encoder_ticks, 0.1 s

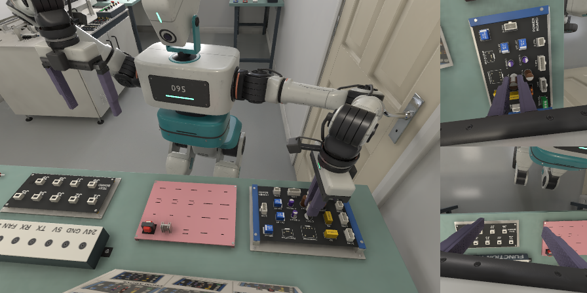R joints 155 36 -114 101 -38 99 -122, 334 -165 241, 0 0 -100, 0 100 0, 128. L joints 108 78 -86 101 -81 110 -55, 393 437 77, 0 -1 -100, -98 -18 0, 17. Torso joints 197. Base. Camera 753 302 583, -70 -19 -69, -25 97 -1
3807,2457,753,3198,1616,3180,664,128,3274,2934,1071,3200,1122,3299,1425,17,197,0,0,2048

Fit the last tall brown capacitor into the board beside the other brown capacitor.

3807,2457,753,3198,1616,3180,664,128,3258,2948,1065,3212,1111,3280,1419,9,197,0,0,2048
